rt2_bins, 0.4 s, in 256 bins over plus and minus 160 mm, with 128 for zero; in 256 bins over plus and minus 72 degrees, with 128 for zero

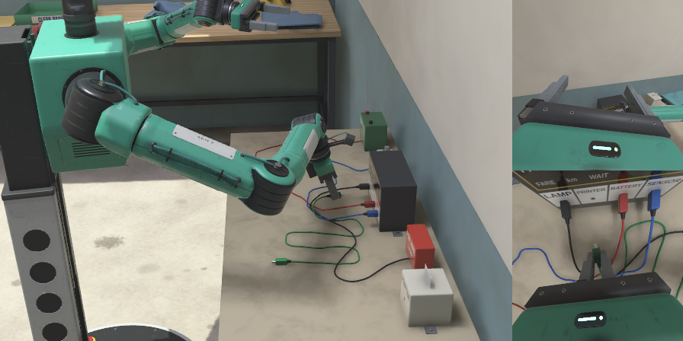R 659 -32 51, 33 -1 -94, -6 -100 -1, 13. L 563 195 480, 88 -46 -7, -47 -88 -11, 110. Camera 198 -1704 993, 13 88 -45, 99 -17 -4

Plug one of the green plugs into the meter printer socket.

0 141 126 126 128 128 120 255 128 128 128 128 128 128 0
